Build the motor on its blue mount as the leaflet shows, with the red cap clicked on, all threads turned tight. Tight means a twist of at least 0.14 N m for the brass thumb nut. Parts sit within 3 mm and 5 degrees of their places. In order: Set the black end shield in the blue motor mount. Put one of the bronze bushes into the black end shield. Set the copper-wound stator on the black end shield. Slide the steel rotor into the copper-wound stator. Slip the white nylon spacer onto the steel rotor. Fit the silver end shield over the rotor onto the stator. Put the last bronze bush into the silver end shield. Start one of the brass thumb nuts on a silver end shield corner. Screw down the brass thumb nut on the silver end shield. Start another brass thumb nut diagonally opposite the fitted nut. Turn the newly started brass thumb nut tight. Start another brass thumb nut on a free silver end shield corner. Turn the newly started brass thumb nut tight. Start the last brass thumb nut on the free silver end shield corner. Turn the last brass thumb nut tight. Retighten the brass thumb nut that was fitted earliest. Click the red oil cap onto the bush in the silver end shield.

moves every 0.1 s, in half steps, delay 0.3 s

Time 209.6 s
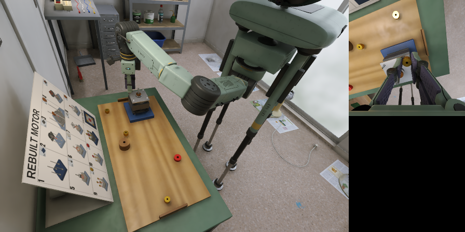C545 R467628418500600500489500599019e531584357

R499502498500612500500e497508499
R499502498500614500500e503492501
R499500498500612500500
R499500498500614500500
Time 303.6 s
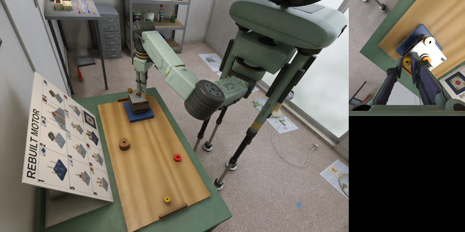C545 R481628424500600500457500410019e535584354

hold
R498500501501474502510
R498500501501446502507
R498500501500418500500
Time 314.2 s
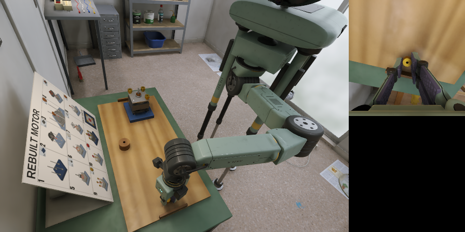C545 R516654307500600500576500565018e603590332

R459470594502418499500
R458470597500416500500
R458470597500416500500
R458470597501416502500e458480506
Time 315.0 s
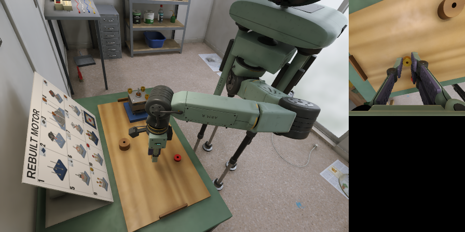C545 R501640342500600499480501598018e592576335

R459472594500416500500e435490514
R457470595500416500500e431488519
R457470598503414501500e428492521
R458470597503414501500e427494524
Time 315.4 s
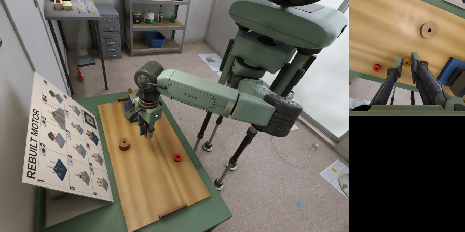C545 R493634360500600500432500573018e580576336

R457472595500416500500e426490529
R459472594500418500500e425490535
R459472591500420500500e432480542
R462476585501424502500e443468547
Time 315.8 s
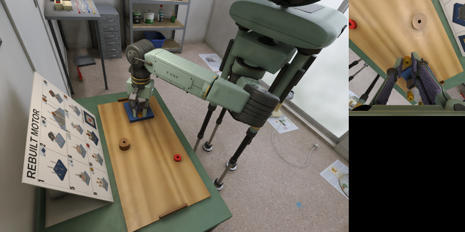C545 R483627382500600500401500513018e565574341

R473490561501440502500e462472537
R486506533500460500500e482486519
R493512512501480502500e493498504
R498508504
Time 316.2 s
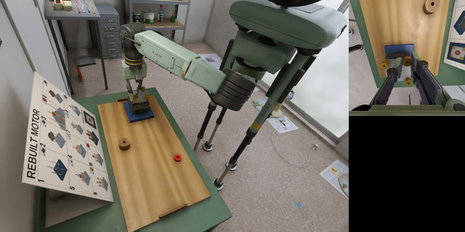C545 R474622401500600500409500458018e550569350

R502504499500498500500
R502502499
hold
hold
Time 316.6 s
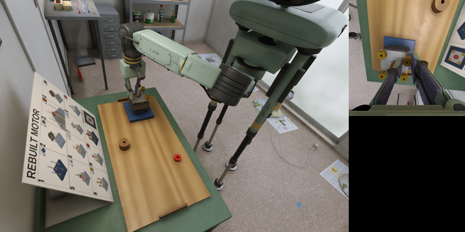C545 R473624404500600500416500446018e547567352

hold
R498502501
R498506501
R500508500
R500510500
R500512500
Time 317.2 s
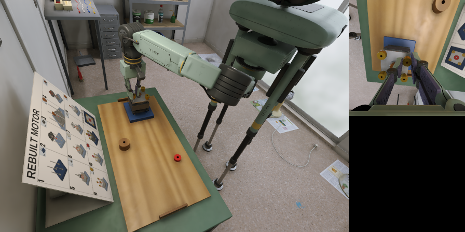C545 R473624404500600500416500446018e547567352

R500512500
R500510500
R500506500
hold
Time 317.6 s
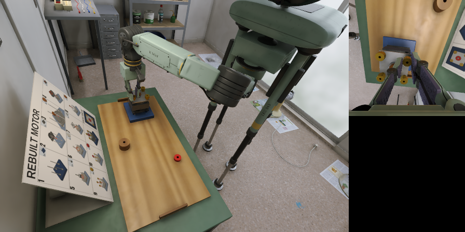C545 R473627404500600500416500446018e547568352

R500502500
hold
R500502500500502500500
R500502500500522500500
R500502500500548500500
R500502500500578500500
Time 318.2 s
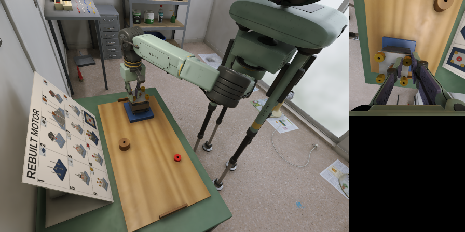C545 R473628404500600500416500446019e547569352

R500502500500602500500
R500502500500614500500e490542488
R500502500503614501500
R500502500502616499500
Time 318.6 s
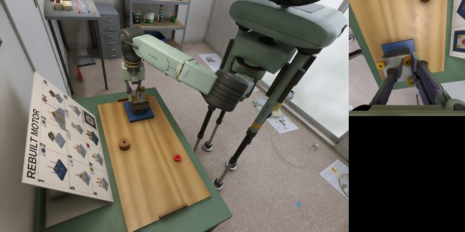C545 R473628404500600500401500485018e546571351

R500502500500616500500
R500502500500614500500
R498502501500618500500
R498502501502616499500e497510499
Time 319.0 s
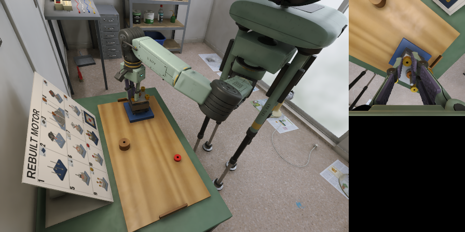C545 R473628403500600500422500563019e544579349

R498502501502616499500
R500502500501616502500
R501502502501614502500e503498498
R499502503502614499500e503490501
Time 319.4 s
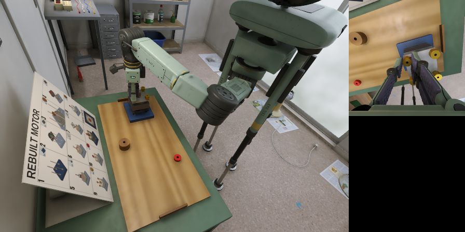C545 R473628403501600500495500600019e542583348

R499502503500616500500
R499502503500616500500e501494502
R501502502500616500500
R501502502500616500500e497508499
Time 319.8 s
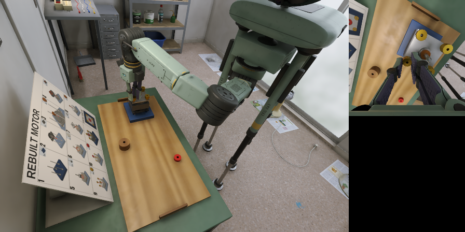C545 R473628403500600500571500571019e543583348

R501500502502614499500e501492502
R501500502502614499500
R501500502500616500500
R501500502500616500500e500498500
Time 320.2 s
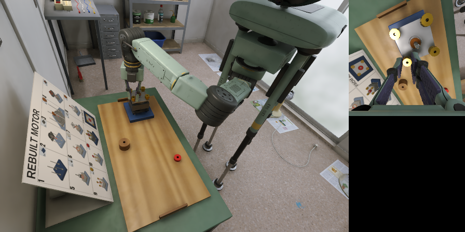C545 R473628404500600500600500495019e542584348

R501500502500616500500
R501500502500614500500e500502500
R501500502500614500500e503494501
R501500502500616500500
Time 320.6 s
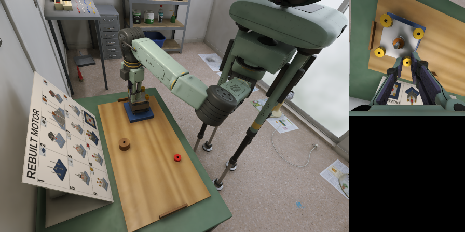C545 R473628404500600500563500422019e542584348

R500500500500610500500
R500500500500574500500
hold
hold
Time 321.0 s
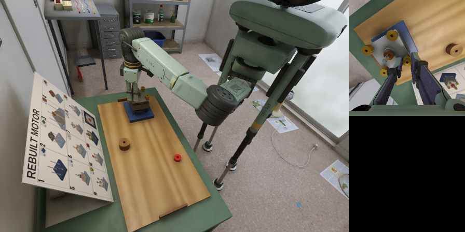C545 R473628404500600500485500401019e542584348

hold
R500498500500476500510e504490499
R500498500500448500507
R500498500500416500500
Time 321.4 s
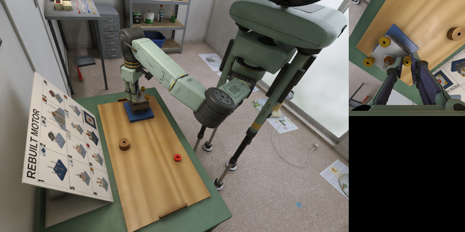C545 R473628404500600500463500407019e541586348

R500500500500390500500
R499498498500380500500
R500500500500378500500
R500500500501378502500e514460507
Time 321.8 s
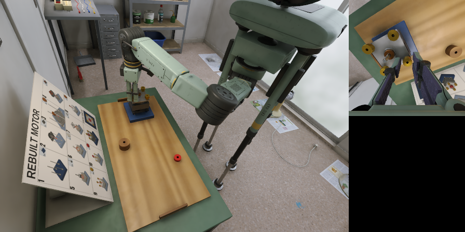C545 R473628404500600500507500400026e542583348

R500500500500378500500
R499498498500376500500e504488502
R499500498500378500500
R500502500500378500500e501504497
